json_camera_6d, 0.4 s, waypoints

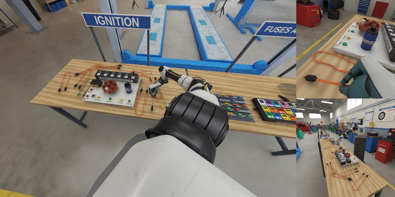R 38 -17 842, -6 88 46, -99 -11 7, 0, tips 15 37 124, 17 48 125, 6 45 63, -10 43 56, -22 42 51. Base. Head -52 55. Camera 736, 0 -57 -82
{"arm": {"position": [0.038, -0.017, 0.842], "rotation": [-0.109, 0.454, -0.884, -0.992, -0.105, 0.068], "gripper": 0.000, "thumb": [0.015, 0.037, 0.124], "index": [0.017, 0.048, 0.125], "middle": [0.006, 0.045, 0.063], "ring": [-0.010, 0.043, 0.056], "little": [-0.022, 0.042, 0.051]}, "base": [0.000, 0.000, 0.000], "head": [-0.913, 0.961]}

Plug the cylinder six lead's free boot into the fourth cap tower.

{"arm": {"position": [0.038, -0.005, 0.871], "rotation": [-0.001, 0.459, -0.888, -1.000, 0.006, 0.005], "gripper": 0.000, "thumb": [0.017, 0.058, 0.116], "index": [0.021, 0.028, 0.114], "middle": [0.007, 0.044, 0.063], "ring": [-0.011, 0.042, 0.057], "little": [-0.021, 0.041, 0.051]}, "base": [-0.001, 0.000, 0.000], "head": [-0.912, 0.961]}
